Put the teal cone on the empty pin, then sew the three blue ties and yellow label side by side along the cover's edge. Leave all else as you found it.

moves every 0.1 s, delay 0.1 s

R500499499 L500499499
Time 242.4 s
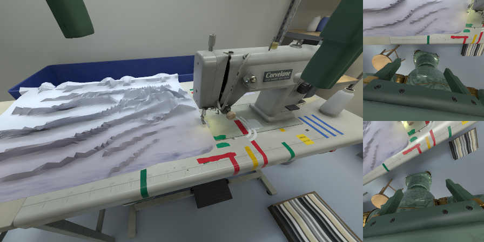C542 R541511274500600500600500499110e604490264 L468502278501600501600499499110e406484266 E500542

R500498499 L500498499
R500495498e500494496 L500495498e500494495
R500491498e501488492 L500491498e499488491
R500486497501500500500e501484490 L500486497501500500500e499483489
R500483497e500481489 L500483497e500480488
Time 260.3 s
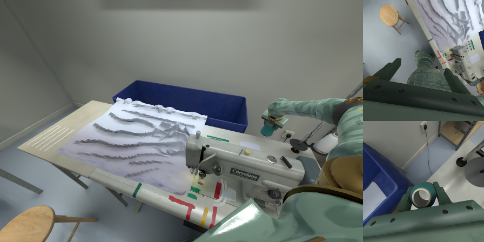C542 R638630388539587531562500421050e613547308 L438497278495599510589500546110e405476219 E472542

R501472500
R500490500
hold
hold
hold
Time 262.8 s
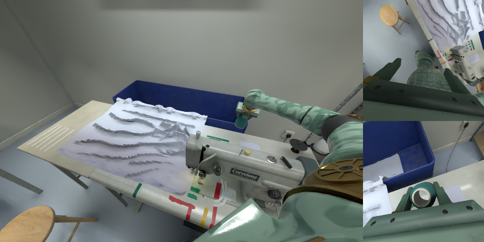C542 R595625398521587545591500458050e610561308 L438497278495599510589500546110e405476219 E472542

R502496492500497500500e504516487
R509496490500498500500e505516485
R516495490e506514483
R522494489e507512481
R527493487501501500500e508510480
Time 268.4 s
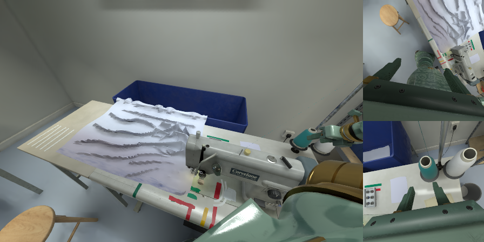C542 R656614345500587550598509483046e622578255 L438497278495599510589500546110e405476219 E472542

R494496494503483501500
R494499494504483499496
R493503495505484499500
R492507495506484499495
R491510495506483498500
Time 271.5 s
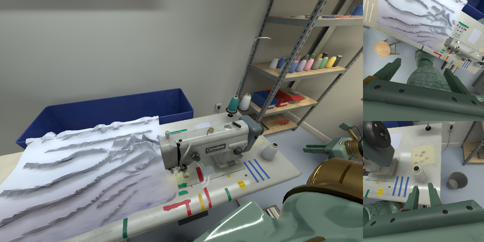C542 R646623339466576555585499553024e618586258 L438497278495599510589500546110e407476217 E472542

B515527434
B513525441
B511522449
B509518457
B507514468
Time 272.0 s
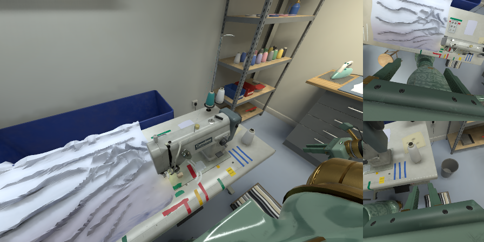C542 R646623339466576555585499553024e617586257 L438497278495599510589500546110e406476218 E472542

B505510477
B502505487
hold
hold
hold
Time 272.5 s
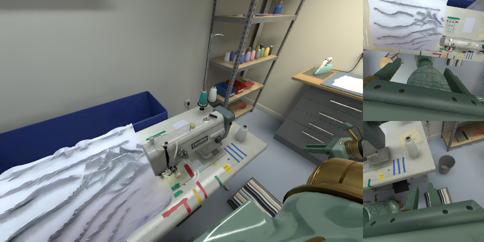C542 R646623339466576555585499553024e617586255 L438497278495599510589500546110e405476220 E472542

hold
hold
hold
hold
R482508504
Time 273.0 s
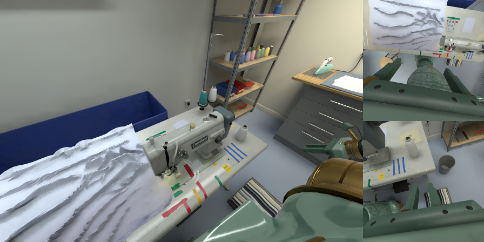C542 R646623339466576555585499553024e617586255 L438497278495599510589500546110e405476219 E472542

R464516508
R457518510500499500500
R456518510
R457519510
R457519510
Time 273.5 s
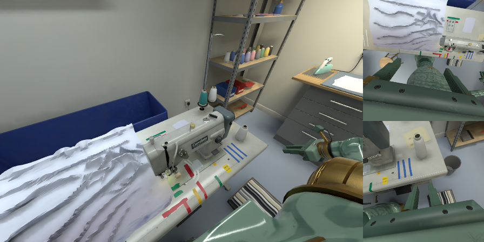C542 R624633344466576555584499554024e608596251 L438497278495599510589500546110e405476219 E472542

R457519510e480518500
R457519509500499500500e479518502
R457519510e479517503
R458519510500499501500e479516504
R457519510e478515505
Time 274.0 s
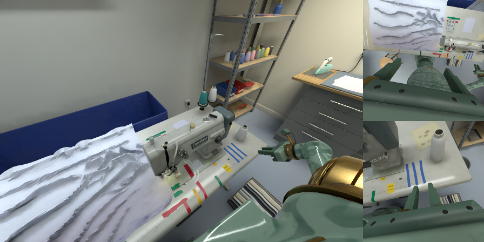C542 R603642349465576554584499555024e599603251 L438497278495599510589500546110e405476219 E472542

R458518509e477514505
R458519509499499500500e476513506
R460518509
R475510505
R492502501
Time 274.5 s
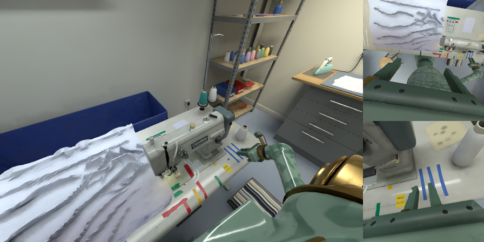C542 R581653355464577553583500556024e586611254 L438497278495599510589500546110e405476219 E472542

hold
hold
hold
hold
R494513508
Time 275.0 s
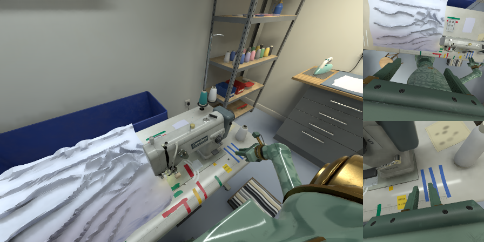C542 R581653355464577553583500556024e585612255 L438497279495599510589500546110e405476219 E472542

R488525517500500500497
R485527520
R487525517
R492518511
R495512506
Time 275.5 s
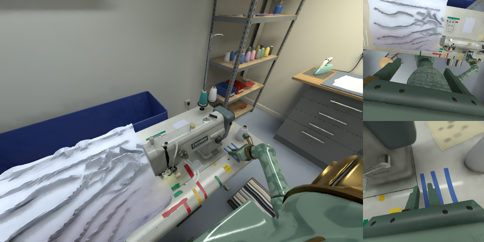C542 R575665363464577553583500556021e580614263 L438497278495599510589500546110e405476219 E472542

Re494502503
R500502500
hold
R500502500500500500479
hold
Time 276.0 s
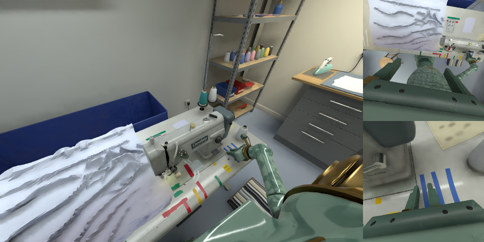C542 R574666364464576554583500556021e578614265 L438497278495599510589500546110e405476220 E472542

hold
hold
hold
hold
Re504499500
Re512496499
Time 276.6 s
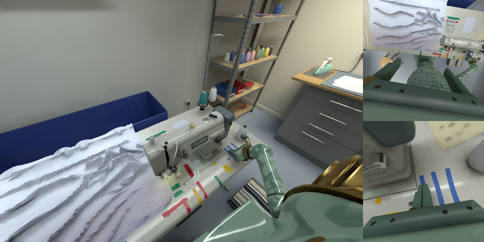C542 R574666364464576554583500556001e578614265 L438497278495599510589500546110e405476220 E472542

Re518493499 L500500501500500500460
R499488495 L498509510500491497460
R499467487 L494522524500476493460
R497454482498499500500 L491532532500466490460
R495453478496497500500 L492536533499463488460
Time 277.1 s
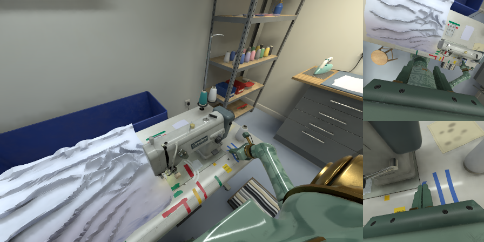C542 R574657360464577553583500556001e585612260 L436503285499600510575494565036e402479223 E472542

R491458475491493500500 L495537531498462488470
R486463472484488500500 L496539531497461487500
R482467470480486500500 L497541529496460486500
R480470469479485500500 L498541528495459486500
R477476468480488499500 L500540525493460486500
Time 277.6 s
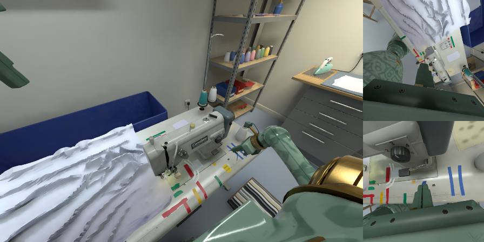C542 R567637346458587527573515567001e603600260 L433525302517598509510489599000e392495236 E472542

R473483469482493498500e521475523 L501540522492460485500
R468492470486501497500 L502541520490460485500
R462500471490507496500 L502540518489461485500
R458506472492511495500e497501512 L503539516488461485500
R456510472492512494500e490508516 L503538514486461485500
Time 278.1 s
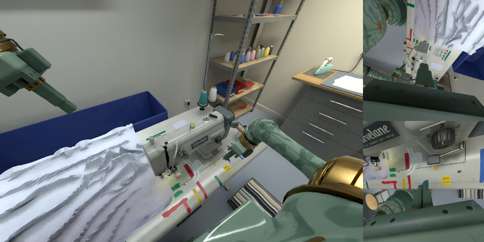C542 R550632330463593503574527562001e613589270 L434547314536593512440514579000e385513244 E472542

R455511472492512494500e484512519 L504538513485462485500
R455511473493512495500e478516520 L504537512484463484500
R455511473493512495500e472520519 L504536509483463484500
R454511472493513495500e465523517 L504536508481463484500
R454510472493513494500e459524514 L504535507480464484500
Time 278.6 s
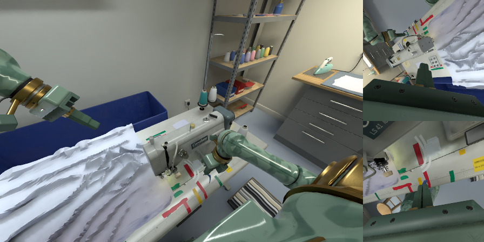C542 R523639314475597497590524536001e599599282 L437570321554583517416554506000e381534245 E472542

R455511472493513494500e455524511 L503535505480465484500
R456511475494512495500e454523507 L503534503479466484500
R454510477497511496500e452521503 L503535502478466483500
R454509484506507497500e453519495 L503534502477466483500
R455508491516503498500 L503533500476467483500
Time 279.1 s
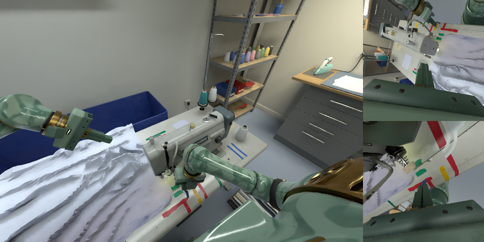C542 R501645303484599495597517517001e579609285 L438587323565573523449564442000e379547242 E472542

R455507496523500499500e458515481 L503532498476468483500
R453505498526499500500 L502533497476468483500
R453504499526499500500 L501533496475469482500
R454504500525499500500 L500532495475470482500
R459505501524501500500 L501532496474470482500
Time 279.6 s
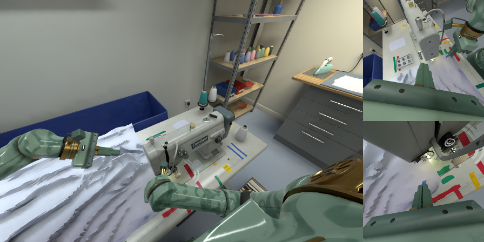C542 R473648301486590541597505523001e551616279 L439607321571562534520528406000e379563235 E472542

R466506502522504500500 L503532496474470481500
R484508505516510500500e475498494 L509529504481478486500
R504510509508518500500 L517526515492490494500
R517512513504523500500 L524525525498498499500
R522513513503524500500 L526524528
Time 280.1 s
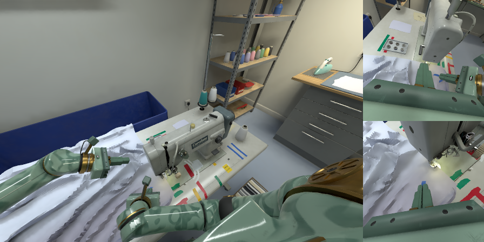C542 R466652304498577563600499503001e540615275 L445622325571558540552496414000e382571235 E472542

R522513511503525500500 L520517521
R521512510502525500500e489499488 L509507509
R515509507502518499500e491498496
R507504503501508500500e496499499
Re499500500
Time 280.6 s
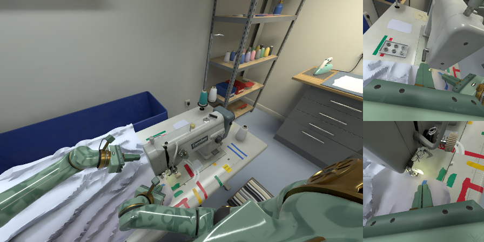C542 R476658310524574563594500465001e535616268 L451628332571558540551496414000e391576244 E472542

R501499499500500500500
hold
R500500500
hold
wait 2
R500503506505504506500
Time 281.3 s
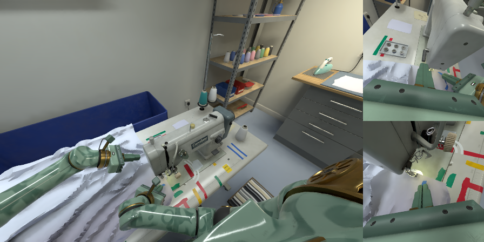C542 R476658310524574562593500464001e535616268 L451628332571558540551496414000e390576244 E472542

R500506512510507511500
R500508512511507512500
R500509510509506511500e504502499
R499510505505504506500e500501495
R498510500e497500495
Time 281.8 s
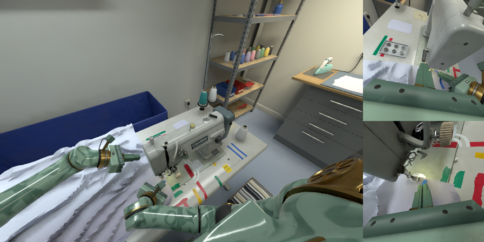C542 R476661315519568571588520456001e537616269 L451628332571558540551496414000e390576244 E472542

R498506499
hold
hold
hold
hold
R497499504
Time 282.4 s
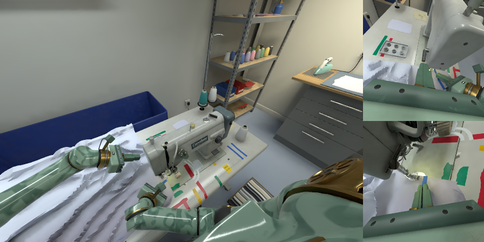C542 R475664315519568571587522456001e536616268 L451628332571558540551496414000e390576244 E472542

R495499509
R494499511
R494499510
R496500506
hold
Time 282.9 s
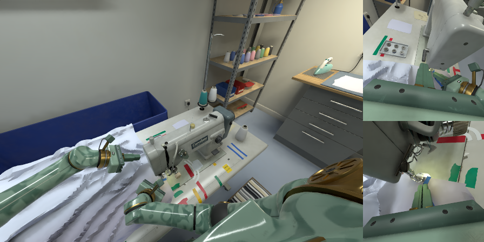C542 R472664319519568571587522456001e532614271 L451628332571558540551496414000e390576244 E472542

R500499500
hold
hold
hold
L515502511
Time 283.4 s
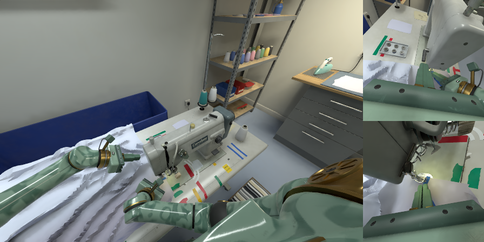C542 R472664320519568571587522456001e532614271 L451628332571558540551496414000e390576244 E472542

L529506521
L527511519
L516515511
L508517505
L506518503
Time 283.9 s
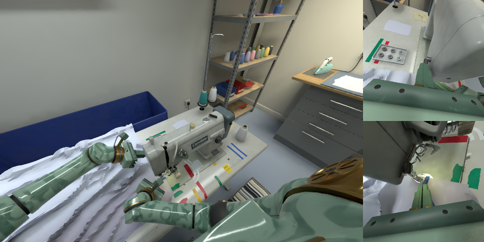C542 R472664320519568571587522456001e532614271 L461634340571558540551496414000e401580253 E472542

L509518505
L511514507
Re501499507 L508508505
Re502498513
Re500501495 L502501501500500500510
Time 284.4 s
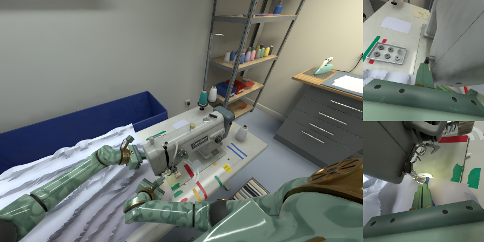C542 R472664320519567571587522456001e533614272 L464640341571558539551496414000e406583254 E472542

L501500500500500500505
hold
L500500500
hold
hold
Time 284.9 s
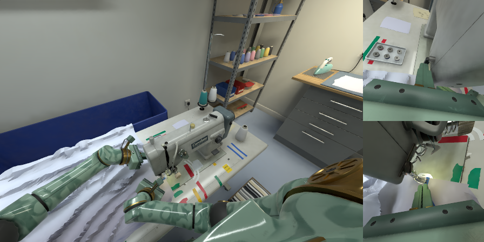C542 R472664320519568571587522456001e532614271 L465640341571558539551496414000e406583254 E472542

hold
Re500499506
Re501498511
R500500500499500498500 L499499499
R500500500496500492500 L495499498
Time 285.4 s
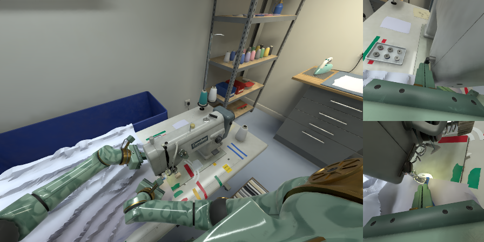C542 R472664320519568571587522456001e533614273 L465640341571558539551496414000e406583254 E472542

R500499499494500488514 L492498498
R500499499496500492500 L494499499500501500500
R500499499498500498500
hold
R502496496499499499500
